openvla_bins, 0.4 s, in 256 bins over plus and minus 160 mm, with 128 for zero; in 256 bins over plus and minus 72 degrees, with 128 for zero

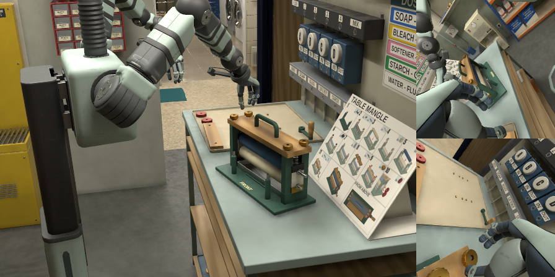R 130 -116 1650, 4 92 39, 62 -32 71, 38, tips 13 14 104, 20 65 105, 5 65 105, -8 34 55. L -124 -215 1775, 6 92 38, -56 -28 78, 37, tips 13 -14 104, 20 -64 105, 5 -64 105, -9 -34 55. Base. Camera 1605, -3 -93 -38

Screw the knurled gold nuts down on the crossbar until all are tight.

117 130 122 127 103 118 121 128 128 128 128 128 128 128 128 128 128 128 128 128 128 128 128 128 128 115 128 128 128 128 128 128 128 128 128 128 128 128 128 128 128
